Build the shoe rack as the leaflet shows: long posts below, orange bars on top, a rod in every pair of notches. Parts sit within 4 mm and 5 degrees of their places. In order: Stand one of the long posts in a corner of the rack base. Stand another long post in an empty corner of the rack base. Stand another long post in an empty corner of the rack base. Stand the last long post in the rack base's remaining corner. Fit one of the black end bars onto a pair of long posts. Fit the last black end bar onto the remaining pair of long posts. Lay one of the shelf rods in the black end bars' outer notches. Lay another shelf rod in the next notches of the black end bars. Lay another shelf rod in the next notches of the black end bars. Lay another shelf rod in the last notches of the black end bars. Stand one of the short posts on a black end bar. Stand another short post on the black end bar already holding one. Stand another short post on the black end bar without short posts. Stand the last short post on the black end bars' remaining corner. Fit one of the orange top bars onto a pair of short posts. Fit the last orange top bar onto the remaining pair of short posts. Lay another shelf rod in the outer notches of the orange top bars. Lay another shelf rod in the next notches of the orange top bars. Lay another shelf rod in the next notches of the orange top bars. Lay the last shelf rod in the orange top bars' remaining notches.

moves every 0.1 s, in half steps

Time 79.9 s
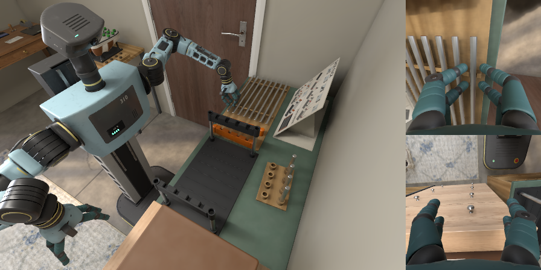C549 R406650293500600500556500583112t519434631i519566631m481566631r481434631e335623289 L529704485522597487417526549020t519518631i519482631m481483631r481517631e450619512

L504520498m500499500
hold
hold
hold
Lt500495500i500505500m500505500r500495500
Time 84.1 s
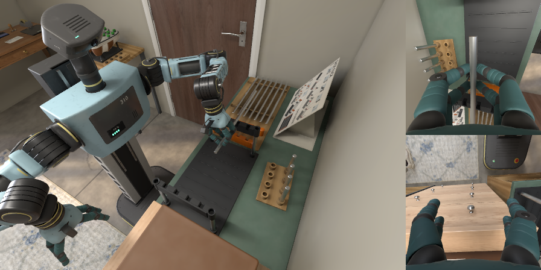C549 R406650293500600500556500583112t519434631i519566631m481566631r481434631e335623289 L508652370522597488416525549005t519510630i519489631m481489631r481511631e506620453

L457488363
L455488363e486480365
L453490365e474478370
L453490365
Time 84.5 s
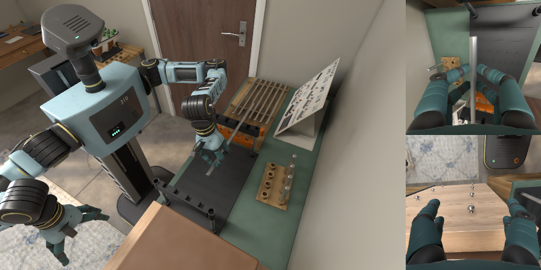C549 R406650293500600500556500583112t519434631i519566631m481566631r481434631e335623289 L500650347521597488416525549005t519510630i519489631m481489631r481511631e504617429

L456496371496502498500
L464518396
L474540428
L487540463
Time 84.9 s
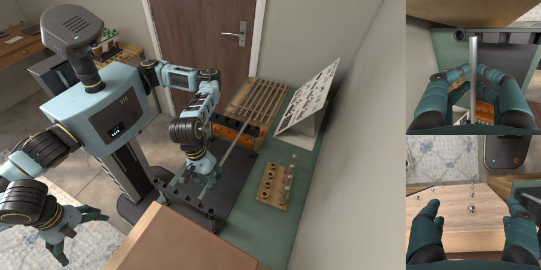C549 R405650293500600500556500583112t519434631i519566631m481566631r481434631e335623289 L494653330522597487417525549005t519510630i519489631m481489631r481511631e497616411

hold
L500508498498500500500
L500502502
hold
hold
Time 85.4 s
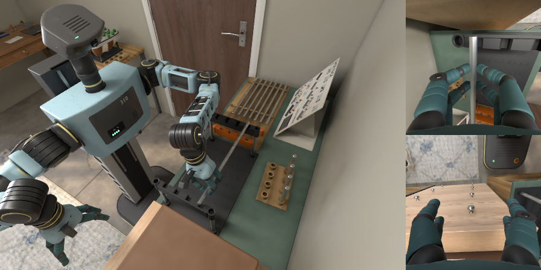C549 R406650293500600500555500583112t519434631i519566631m481566631r481434631e335623289 L494656328522597486417526549005t519510630i519489631m481489631r481511631e497617410

hold
hold
L502498506
hold
hold
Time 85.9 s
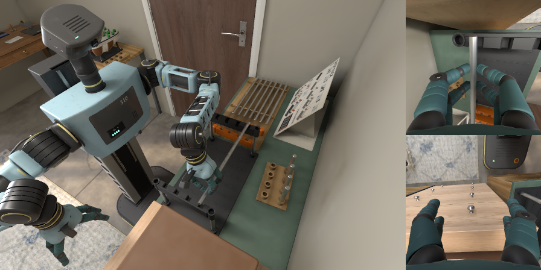C549 R406650293500600500556500583112t519434631i519566631m481566631r481434631e335623289 L494656329521597486417526549005t519510630i519489631m481489631r481511631e497618410

hold
L498500504
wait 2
L498504504
L496512504
L496516504
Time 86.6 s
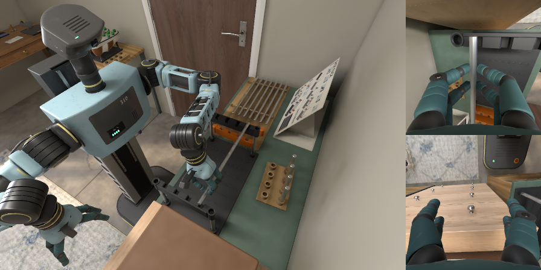C549 R406650293500600500556500583112t519434631i519566631m481566631r481434631e335623289 L494657329521597486417526549005t519510630i519489631m481489631r481511631e497618410

L498518504
L500516506
L503514508
L502514506502500498500
